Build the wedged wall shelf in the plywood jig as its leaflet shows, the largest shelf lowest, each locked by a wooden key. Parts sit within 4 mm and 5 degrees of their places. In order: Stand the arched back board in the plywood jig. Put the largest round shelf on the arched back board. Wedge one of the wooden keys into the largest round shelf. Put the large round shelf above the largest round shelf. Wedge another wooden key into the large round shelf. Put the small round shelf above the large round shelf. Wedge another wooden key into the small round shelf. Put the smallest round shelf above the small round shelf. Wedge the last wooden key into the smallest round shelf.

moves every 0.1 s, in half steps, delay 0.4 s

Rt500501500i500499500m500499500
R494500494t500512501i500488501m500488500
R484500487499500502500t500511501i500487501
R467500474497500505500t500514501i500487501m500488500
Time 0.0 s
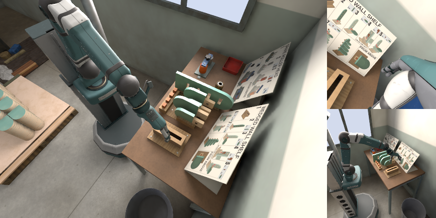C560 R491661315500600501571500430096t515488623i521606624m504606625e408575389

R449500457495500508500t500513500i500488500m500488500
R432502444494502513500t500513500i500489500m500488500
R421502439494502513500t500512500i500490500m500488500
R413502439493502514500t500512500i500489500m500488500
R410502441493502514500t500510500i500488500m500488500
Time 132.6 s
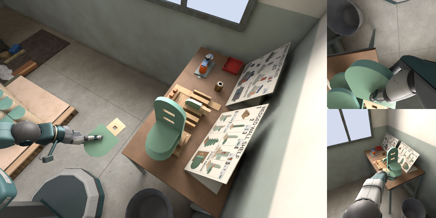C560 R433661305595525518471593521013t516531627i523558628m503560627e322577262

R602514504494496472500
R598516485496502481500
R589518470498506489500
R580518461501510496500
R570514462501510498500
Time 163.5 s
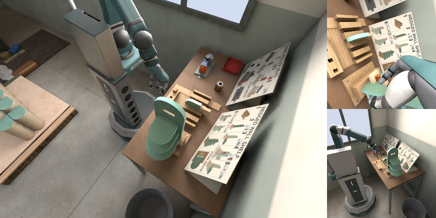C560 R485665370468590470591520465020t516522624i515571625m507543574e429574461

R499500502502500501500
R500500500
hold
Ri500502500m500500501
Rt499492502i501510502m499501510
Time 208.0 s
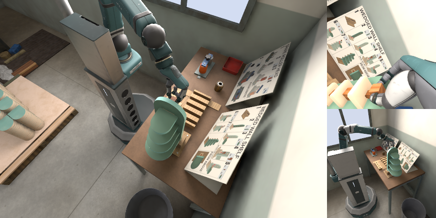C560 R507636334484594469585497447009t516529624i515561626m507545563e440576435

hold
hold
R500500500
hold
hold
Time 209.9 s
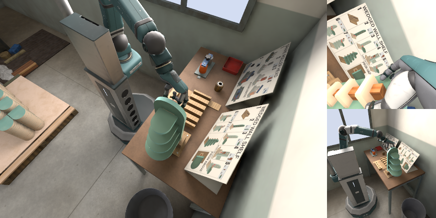C560 R507641334484594469585497447039t515510624i515584626m507544569e440576435

R502490504
R505476508500498500500
R507456514500496500500
R503440528500496500500
R491434547500496500500
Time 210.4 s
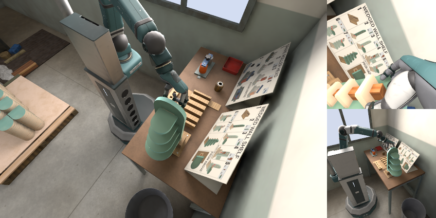C560 R507640334484594470585497447038t515510624i515583625m507544574e440576435

R478436567502496501500
R468442582502494501500
R464446584
R463450583500496500500
R470460569502496501500
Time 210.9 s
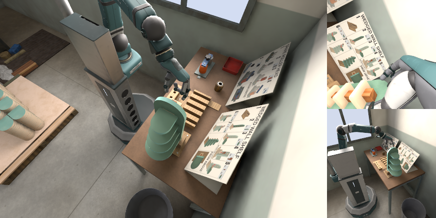C560 R507627342485594469586497450038t515510625i515583625m507544574e435575443

R481472547
R491484525502498501500
hold
hold
R500500500
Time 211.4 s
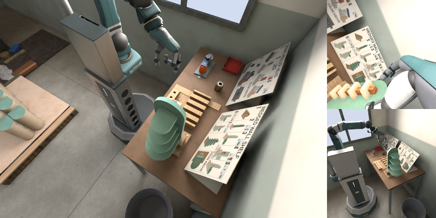C560 R499615360486594468588497453038t515510625i515583625m507544574e425574457

hold
hold
hold
hold
hold
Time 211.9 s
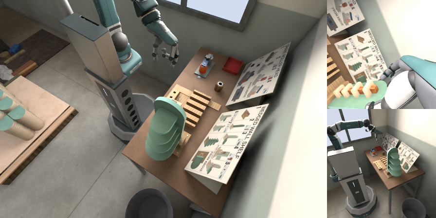C560 R498613364486594468589498454038t515510625i515583625m507544574e423574459

hold
hold
hold
hold
hold
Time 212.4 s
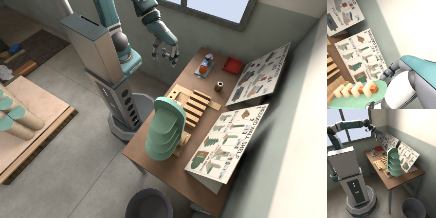C560 R498613364486594468589498454038t515510625i515583625m507544574e423574459

hold
hold
hold
hold
hold
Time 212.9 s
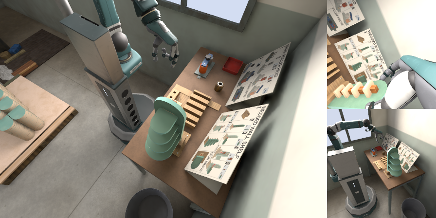C560 R498613364486594468589498454038t515510625i515583625m507544574e423574459

done
